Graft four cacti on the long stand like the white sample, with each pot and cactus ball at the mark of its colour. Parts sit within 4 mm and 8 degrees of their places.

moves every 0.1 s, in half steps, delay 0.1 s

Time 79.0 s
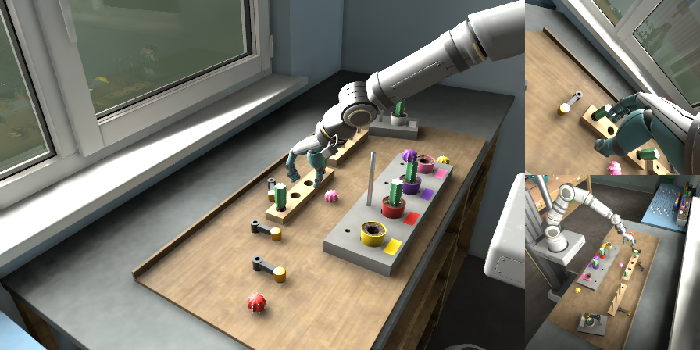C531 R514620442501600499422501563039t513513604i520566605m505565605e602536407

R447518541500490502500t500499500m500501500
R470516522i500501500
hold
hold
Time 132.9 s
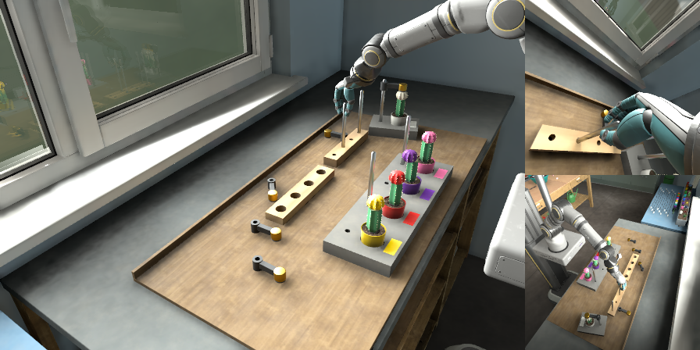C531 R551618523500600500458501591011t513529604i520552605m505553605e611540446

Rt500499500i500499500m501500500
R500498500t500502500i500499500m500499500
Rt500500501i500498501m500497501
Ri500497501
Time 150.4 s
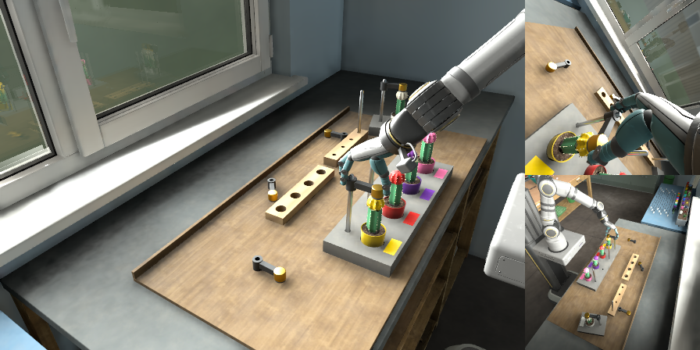C531 R544612421510598515419500558074t513497605i520583606m505585606e627523411

R498462500
R489452498498490502500t500496499i500503500
R478454494498480502500t500503500i500497500m500498499
R464470491496470503500t500509500i500490500m500492499
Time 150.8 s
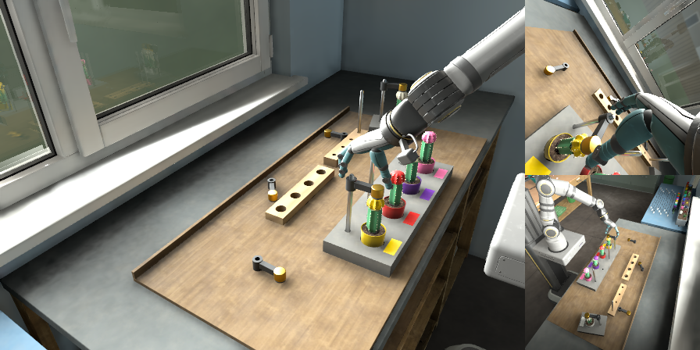C531 R543607420510598515418500557080t513493604i520586605m505588606e630522411

R450488485496462503500t500513500i500487500m500489499
R442504483496458501500t500511500i500488500m500488500
R439512482494456501500t500511500i500488500m500487500
R441516481494456501500t500512500i500488500m500488500
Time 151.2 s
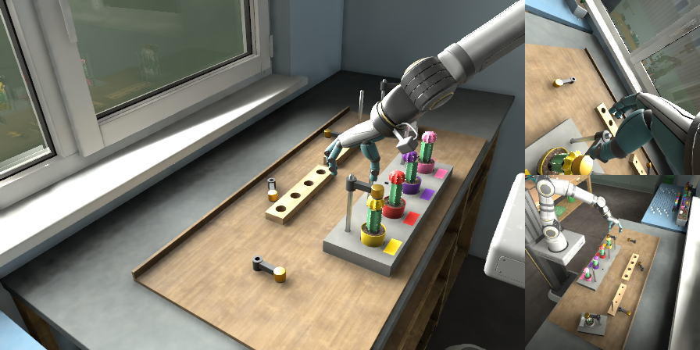C531 R536604418506599514408500540058t513505605i520574605m505577605e628522412

R441520481495456503500t500506500i500495500m500489500
R441522481495456503500t500504500i500496500m500495500
R441524481494456501500t500503500i500498500m500496500
R442524483494456501500t500501500i500499500m500499500
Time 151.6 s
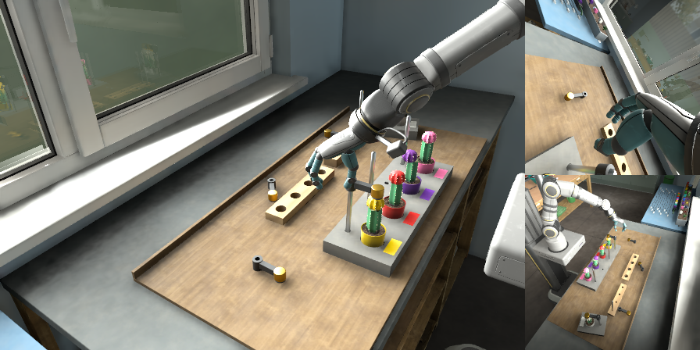C531 R526607414502599512401500516037t513514605i520564605m505564605e621525413

R444526485494456501500t500508498i500495499m500496499
R444528485494456501500t500501500i500499500m500500501
R446530484494456501500t500508499i500496500m500497500
R445530482494456501500t500498501i500502501m500500501
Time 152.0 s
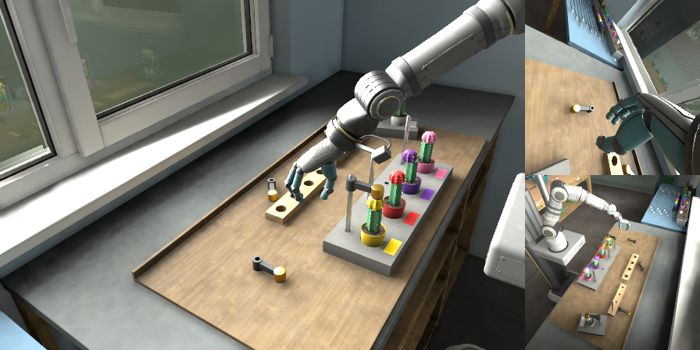C531 R516611411499600510400500490029t513519604i520560605m505561605e612529419

R448532484494456499500
R448536484494456499500i500502500m500501500
R450538485494456499500
R453542487496456499500
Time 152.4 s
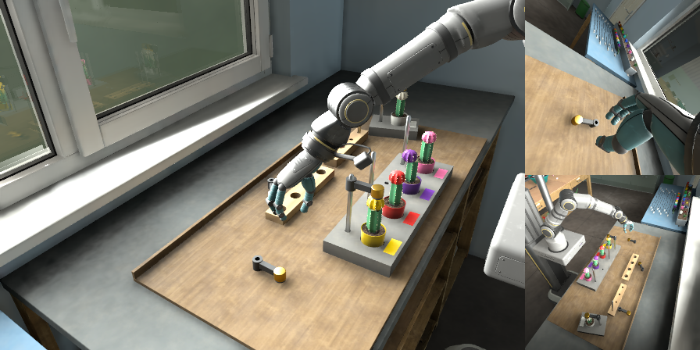C531 R507617407498600506406500466031t513518605i520561606m505561605e602538428

R457544488496458499500
R461550489496458499500
R465554491496458499500
R474554493495458497500
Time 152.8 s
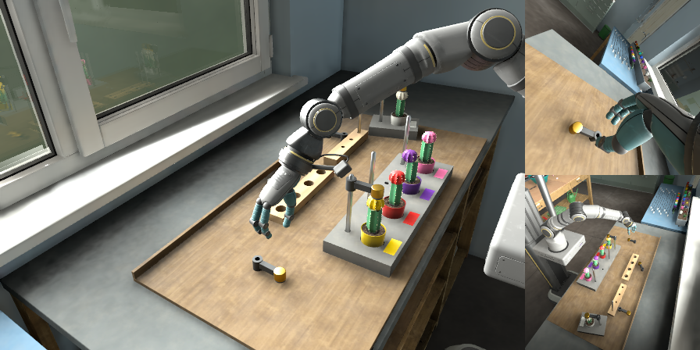C531 R499624405498600503418500443031t513517605i520562605m505561605e593552436

R483552495495462497500
R489542498498470498500
R496532501498478500500
R500518500
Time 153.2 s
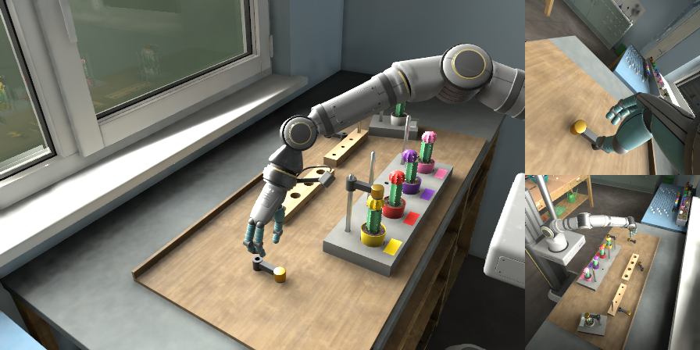C531 R495633404500600500432500426032t513517605i520562605m505562605e586566437

R500508502
hold
hold
hold
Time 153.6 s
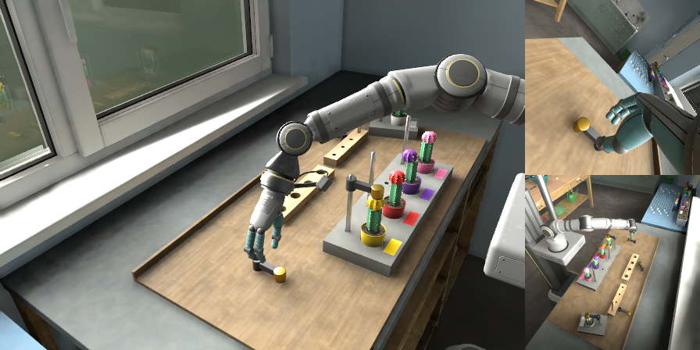C531 R495636404499600500436500423032t513517605i520562605m505562605e585570437

hold
hold
R502496500
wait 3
R500516502500498498500t500504500i500497500m500497500
R502532502500496498500t500506500i500495500m500495500
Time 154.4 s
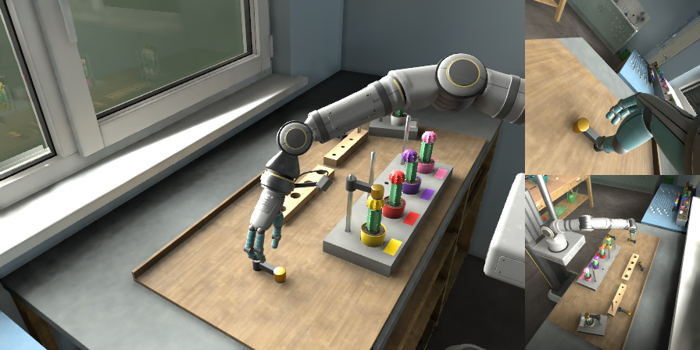C531 R495635403499600500436500423032t513517605i520562605m505562605e585569437

R502548502500494498500t500506500i500495500
R502550502t500506500i500495500m500495500
R500542502t500505500i500495500m500495500
R500530502t499505500i500495500m500495500
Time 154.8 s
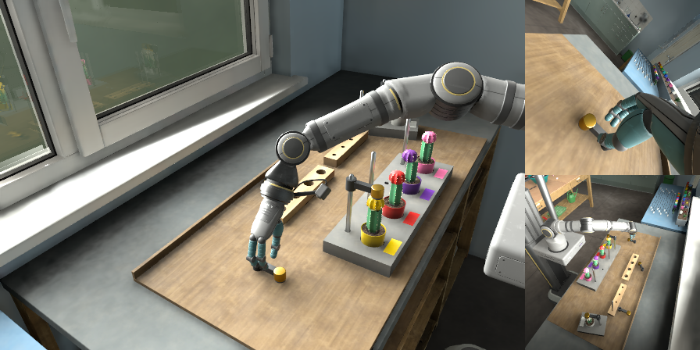C531 R495642403501600500438500421020t513523605i520556605m505556605e584574436

R502518502t499505500i500495500m500495500
Rt500505500i500494500m500495500
Rt500506500i500494500m500495500
Rt500504498i500498499m500499499
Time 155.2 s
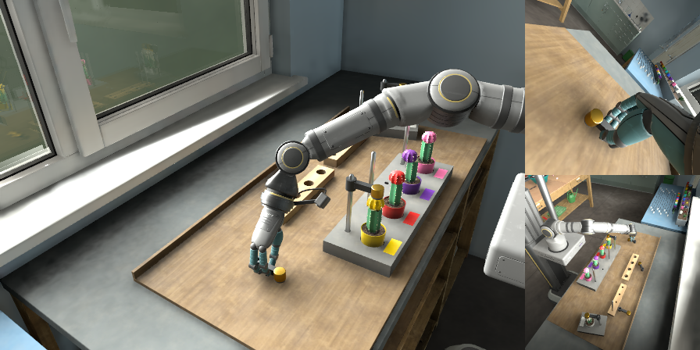C531 R495646403500600500438500421010t512528605i520551606m505551605e583576436

Rt501513495i499495497m500496497
Rt502520492i498492497m500493496
Rt503521491i498491496m499491495
Rt503520492
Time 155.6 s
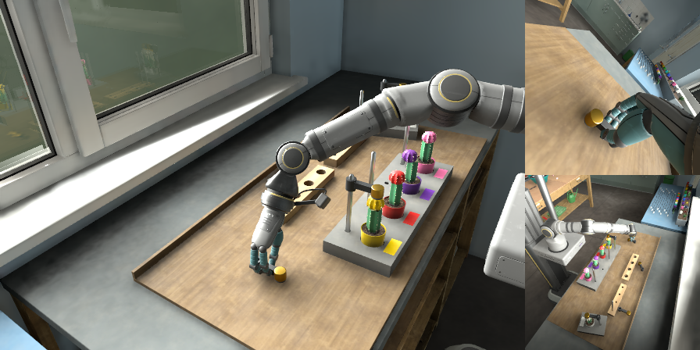C531 R495646404501600500438500421007t512530604i520549605m506550605e583576436

Ri498490496m499490496
R500496502m500491496
R500484502
R500468502
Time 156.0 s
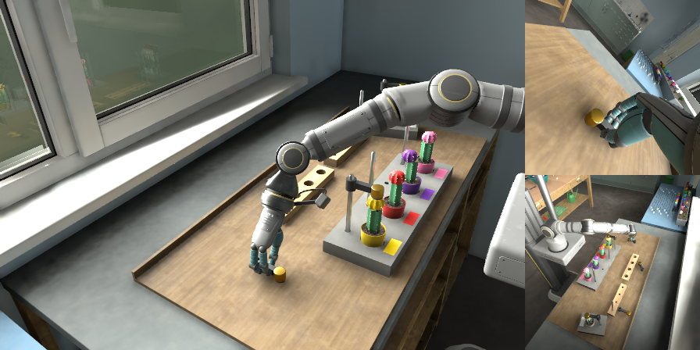C531 R495646404501600500438500421006t512530604i520549605m505550605e583576436

R503440504
R507414505500498500500
R516390511500498498500
R526376517498498498500
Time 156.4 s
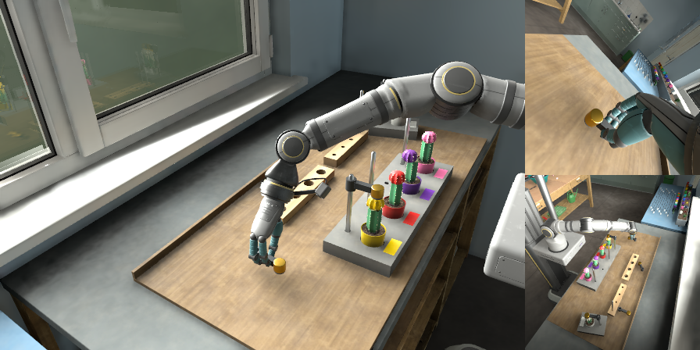C531 R495638404500600500439500421006t512530604i520549605m505550605e584571437

R542372526498498498500
R556376536
R572388545500498498500
R582400551500498498500
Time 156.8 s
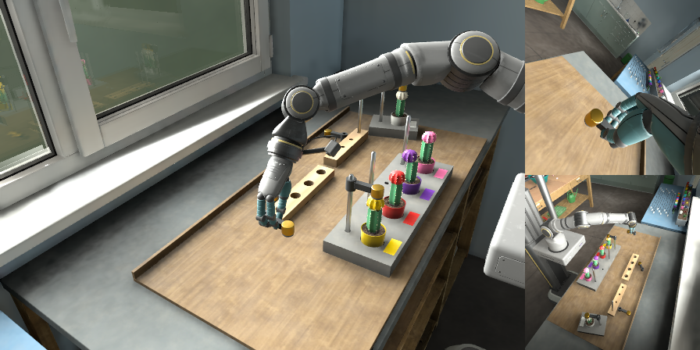C531 R501618407501600499439500420006t512530604i520549605m505550605e591558441

R593414559
R603428565498498498500e598436542
R610442570497498496500e604444538
R614454571
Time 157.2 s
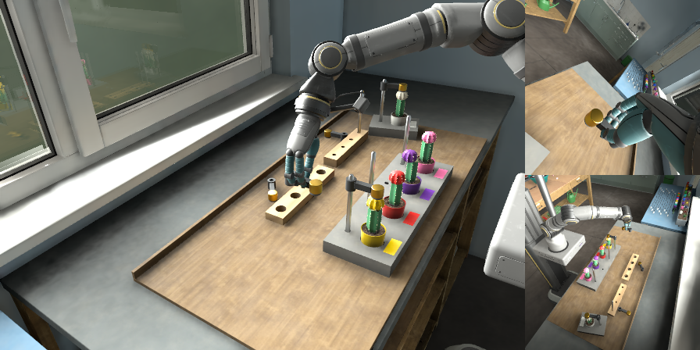C531 R515603417501600499440500420006t512530604i520549605m505550605e606545447

R616464573
R618474572500496498500
R621484574
R619494574497496496500
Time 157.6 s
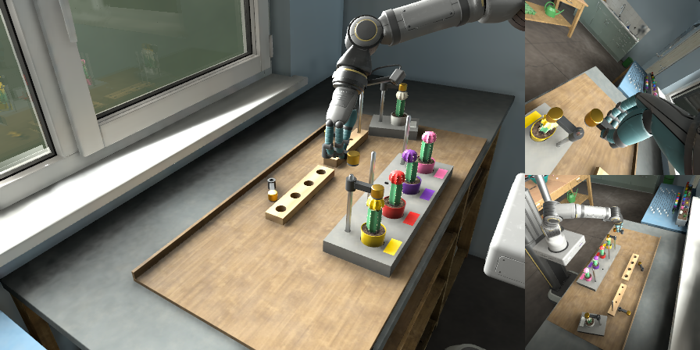C531 R534596429502600499441500419006t512530604i520549605m505550605e624537451

R612508569
R598520562
R573528547
R547532529
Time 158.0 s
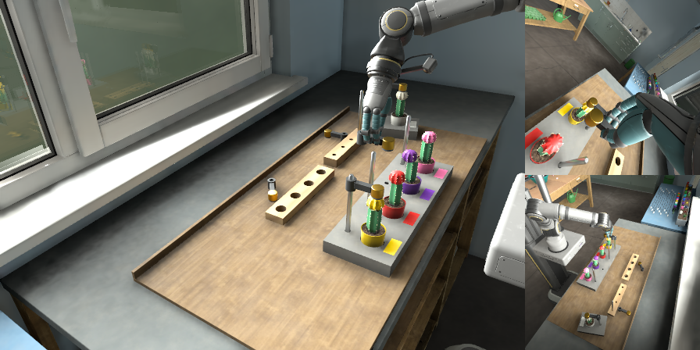C531 R553597440503600498442500419006t512530604i520549605m505550605e640533451

R524524516
hold
hold
hold
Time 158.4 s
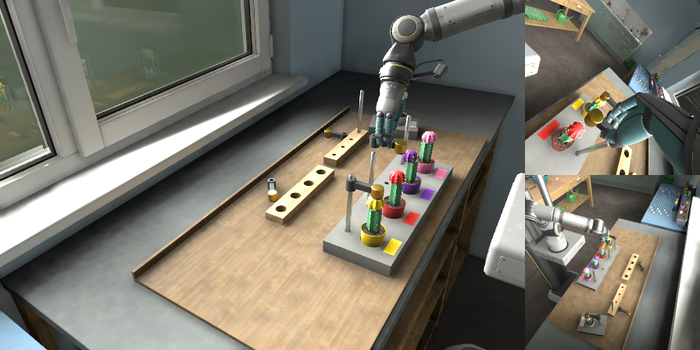C531 R559601444503600498442500418006t512530604i520549605m505550605e644533452

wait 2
R498500500
hold
R498502500
hold
R500500502
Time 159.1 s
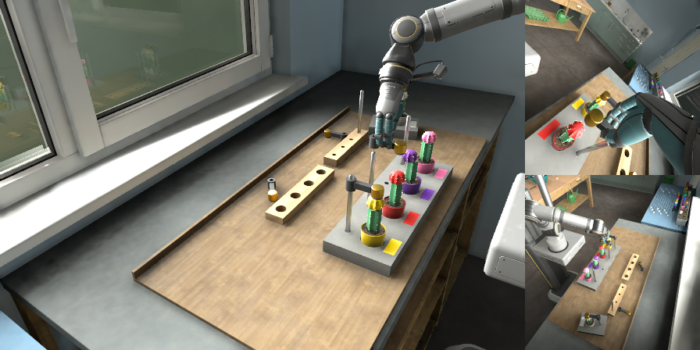C531 R559601444503600498442500418006t512530604i520549605m505550605e644533452

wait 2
R500502500
R502506500502502500500
R504510499502504500500
R504510501
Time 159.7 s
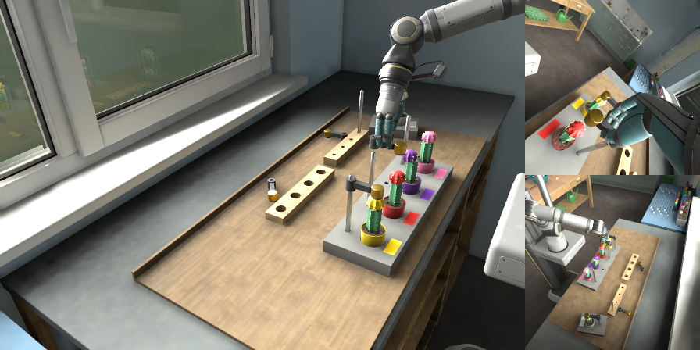C531 R559602444503600498442500419006t512530604i520549605m505550605e644534452

R502510502
R500512502
R500512500
R500512500
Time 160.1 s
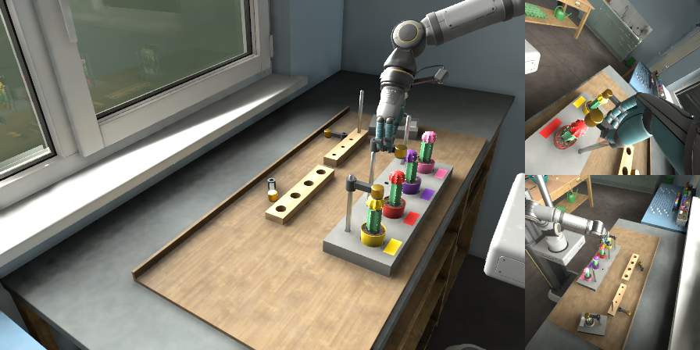C531 R560604444504600498441501420006t512530604i520549605m505550605e644533452

R500512500
R500514500
R498514500
R498514500
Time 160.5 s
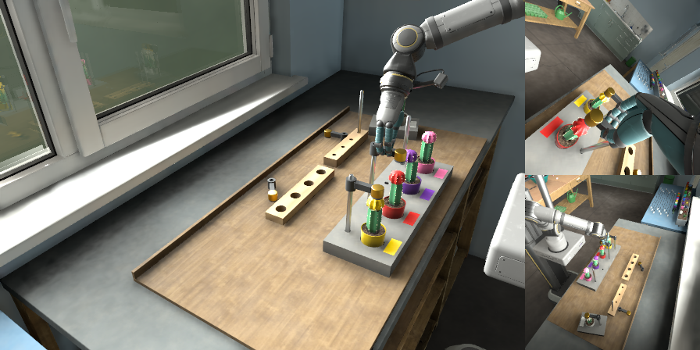C531 R560606444504600498441501419006t512530604i520549605m505550605e644534453

R500514502
R500514502
R500514502
R500514500
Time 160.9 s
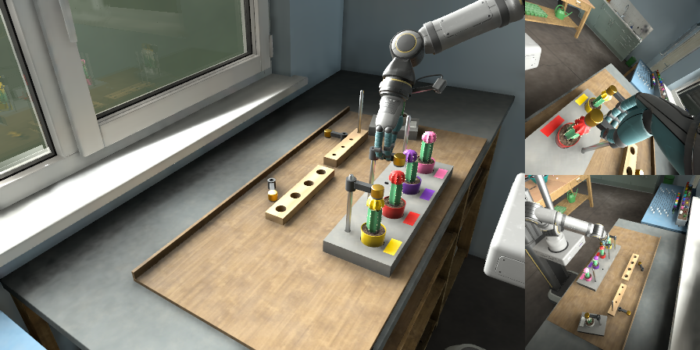C531 R559609444504600498441501419006t512530604i520549605m505550605e643535454

R500514500
R500512500
R500512502
R500508502
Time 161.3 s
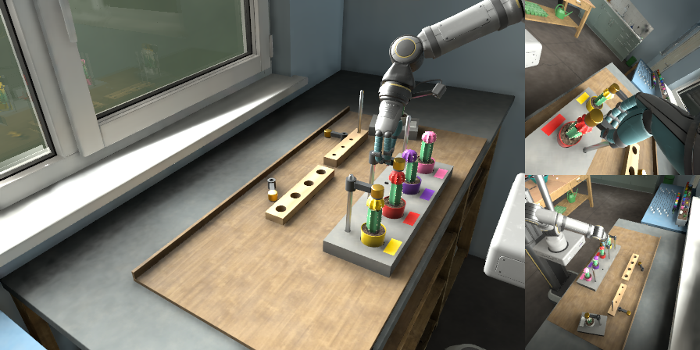C531 R559611444504600498441501419006t512530604i520549605m505550605e642536455

hold
hold
R500500500
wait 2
Rt502514495i499493498m499494498
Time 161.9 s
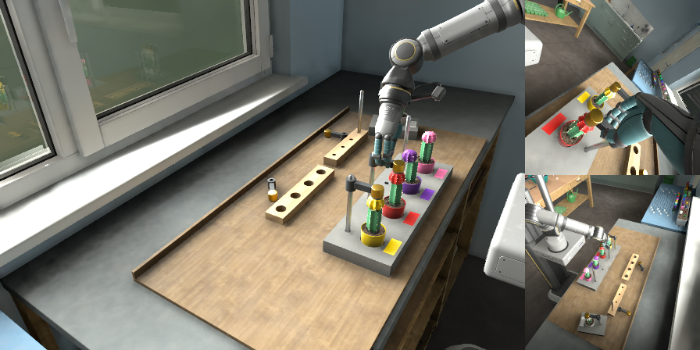C531 R560612444503600498441501419006t512530604i520549605m505550605e642536455

Rt500504499i500498499m500498499
R498498502t500499500i500501500m500501500
R498496502t500499500i500501500m500501500
Rt500498500i500502500m500502500
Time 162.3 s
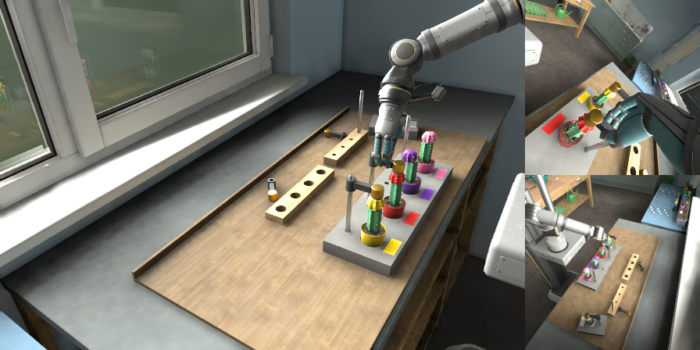C531 R559612444504600498441501419010t512528605i520551605m505551605e642536455

R500492500t500498500i500502500m500502500
R500480500t500495500i500504500m500504500
R498462500502502500500t500497500i500502500m500502500
R485442507502508500500t500493500i500507500m500507500
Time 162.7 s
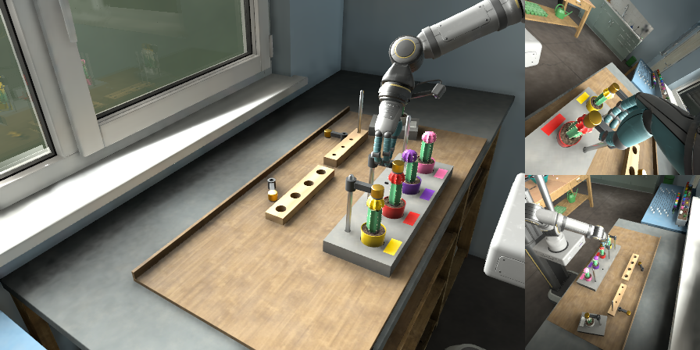C531 R559610444504600498441501420016t512525605i520554605m505554605e642536455

R469432516500518500500t501492500i500507500m500507500
R437444533500528502500
R411470546500534502500
R393498556500538502500t500499500
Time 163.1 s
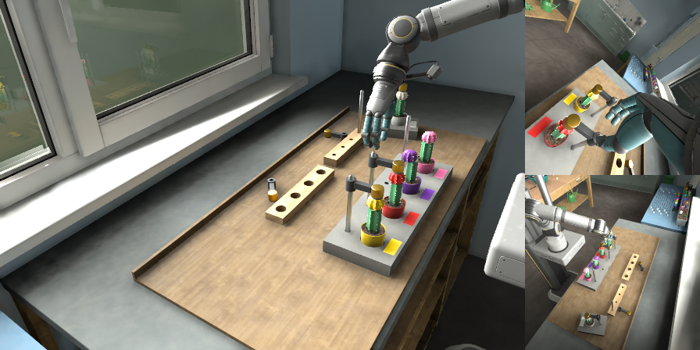C531 R553600447503600499432501426030t513518605i520561605m505561605e641533452

R387520559500540502500
R387534559502540502500
R389542559502540502500
R391550556502540502500
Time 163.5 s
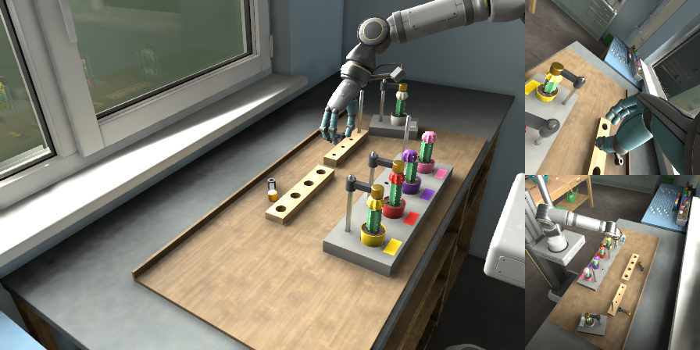C531 R534603457503600498418501443031t513517605i520561605m505561605e629538455

R393556556503540504500
R395562556503540504500
R398568553503540504500
R404576550502540502500
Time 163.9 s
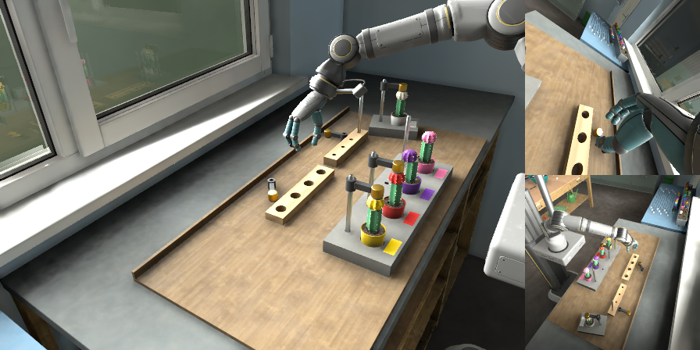C531 R516612466501600498407501464031t513517605i520561605m505561605e614547457

R411584546504538501500
R424588540504536501500
R441590532504534501500
R463578520502528502500
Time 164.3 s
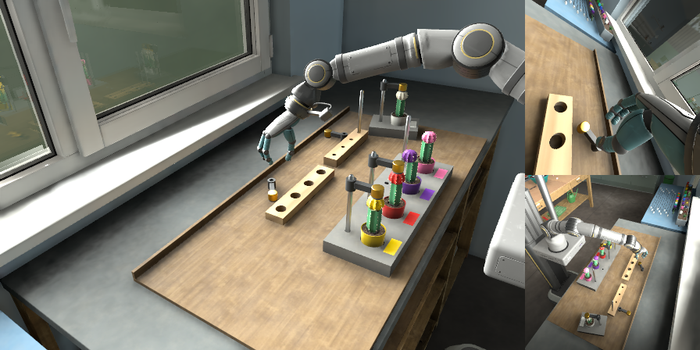C531 R502626473501600499401501484031t513517605i520561605m505561605e600560455

R480562512502520502500
R493536505
R498518502
hold
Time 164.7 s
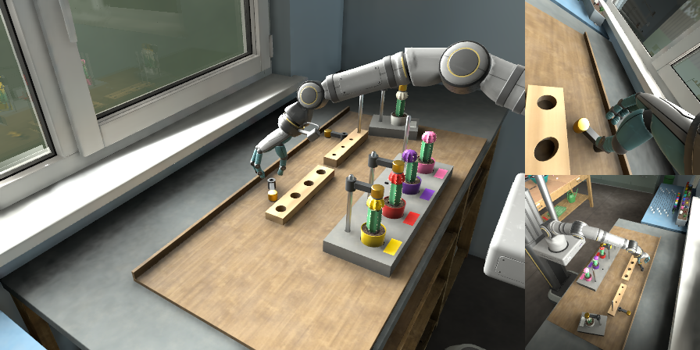C531 R498635475500600500400500495031t513517605i520561605m505561605e595567453

hold
hold
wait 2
R502516502500502500500t500504500i500497500m500497500
R502532502t500506500i500495500m500495500
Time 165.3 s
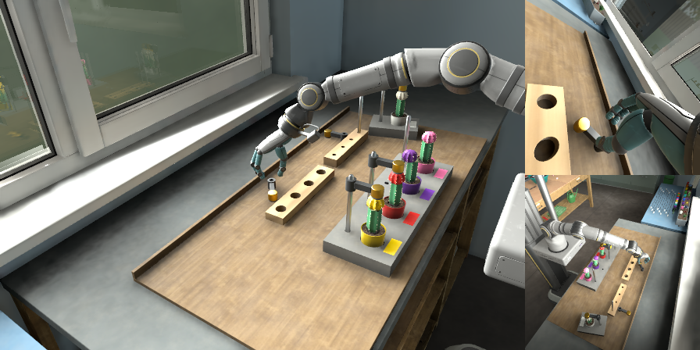C531 R498636475500600500400500496031t513517605i520561605m505561605e595568453

R502546502500504500500t500506500i500495500
R502548502t500505500i500495500m500495500
R502540502t500505500i500495500m500495500
R502530502t500505500i500495500m500495500
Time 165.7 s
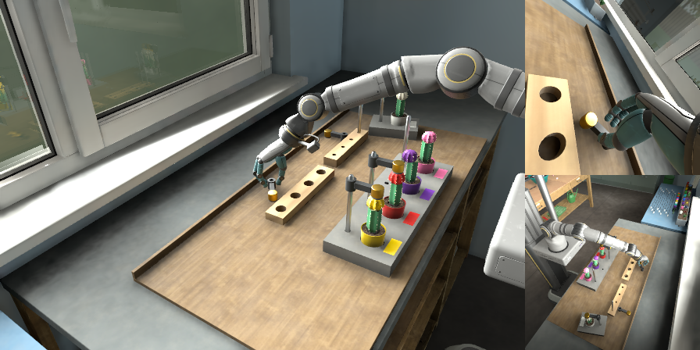C531 R498643475500600500400500497019t513524605i520555605m505556605e594570453

R500516502t500505500i500494500m500495500
R500508500t500505500i500494500m500495500
Rt500505500i500494500m500495500
Rt500502499i500498499m500500499
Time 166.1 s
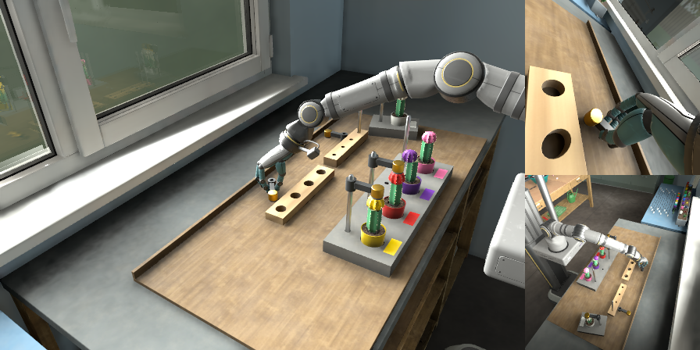C531 R498646475500600500400500497009t513528605i520549606m505550606e594573454

Rt501510496i499496498m500497498
Rt502518493i498493497m500494497
Rt502522491i498490496m499491496
Rt502520492i498490496
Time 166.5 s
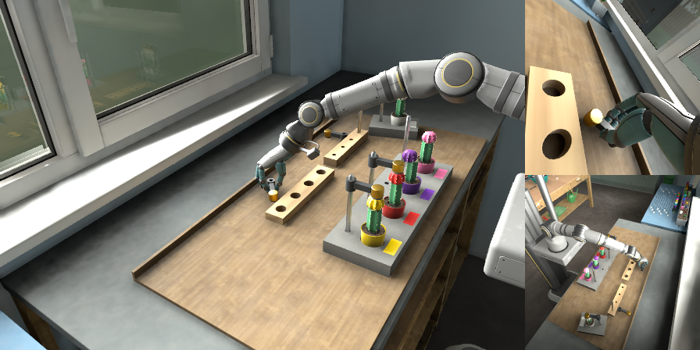C531 R498646475500600500400500497007t513530604i520549605m506550605e594573454

Rm499491496
R500496502
R502484502498498500500t503520492
R504468501498496500500
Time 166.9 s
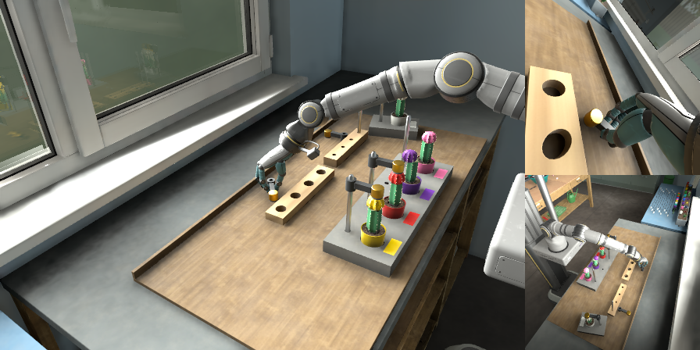C531 R498646475500600500400500497006t512530604i520549605m505550605e594573454

R513440502498488500500
R527418503500482500500
R551398508500474500500
R578394511500468500500
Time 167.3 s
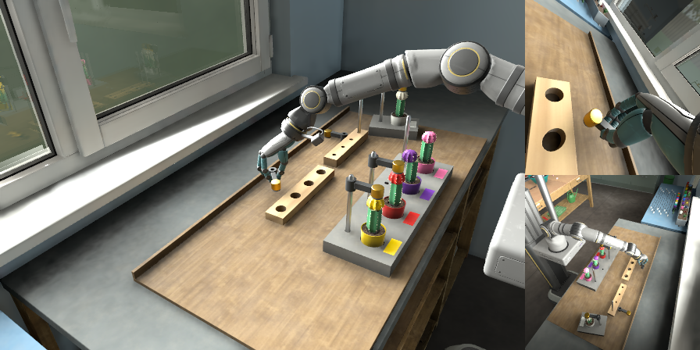C531 R501636475500600500400500490006t513530604i520549605m505549605e596568455

R601402515498466500500e592430541
R615412516498464500500
R626424516498464498500
R630432517498464498500
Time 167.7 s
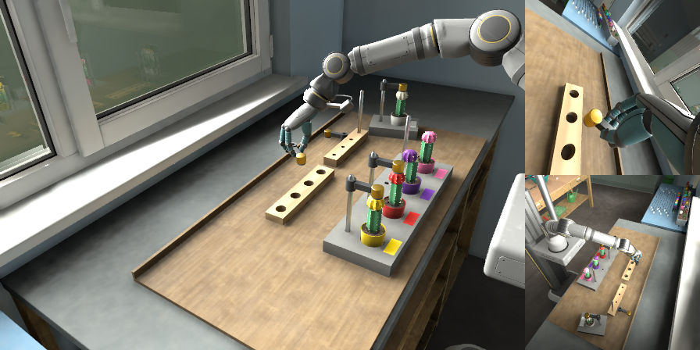C531 R517620478500600500404500472006t513530604i520549605m505549605e610556461

R634440518498464498500
R636446518498464498500
R638452519498464498500
R640456519497464496500
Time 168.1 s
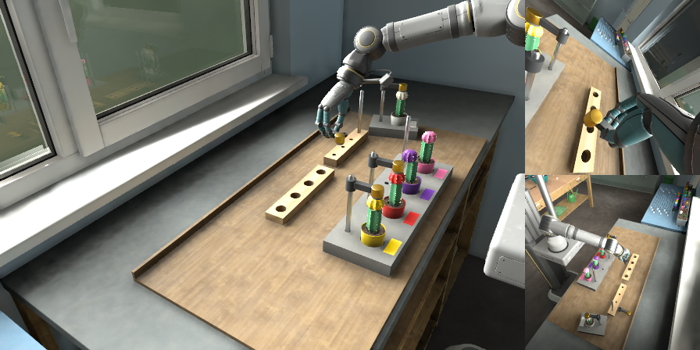C531 R539610481500600499412500453006t513530604i520549605m505549605e628548463

R640460519495464497500
R642462518497464496500
R642466518498464498500
R642470518498464498500
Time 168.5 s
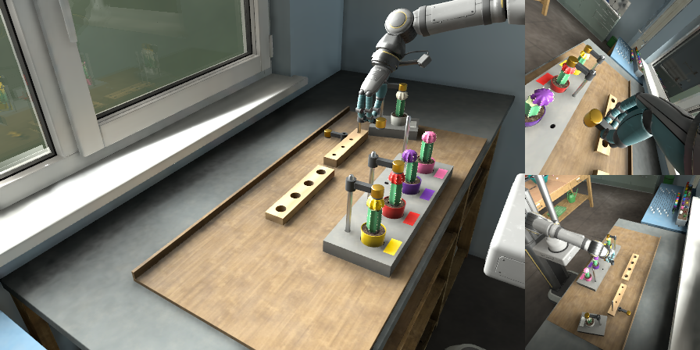C531 R562604484501600499423500436006t513530604i520549605m505549605e642543462

R635478520498466498500
R622484518498470498500
R596496513498476498500
R569504509498482498500
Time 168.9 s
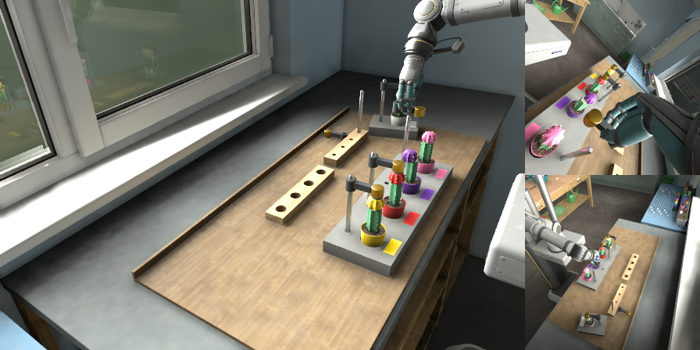C531 R584600487502600499437500423006t513530604i520549605m505549605e654541459

R540508506
R519504504500494498500
hold
R500500500
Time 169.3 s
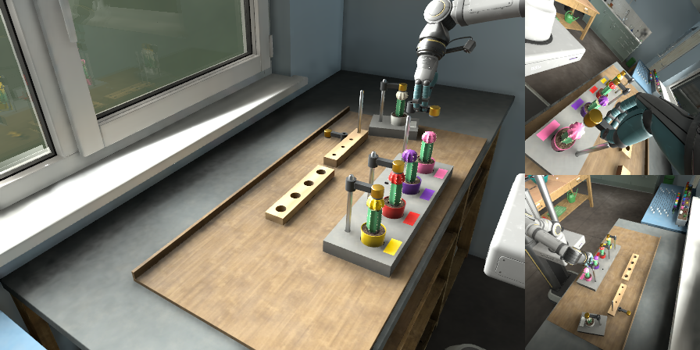C531 R591601488502600498442500419006t513530604i520549605m505549605e657541458

R498500500500500498500
hold
hold
hold
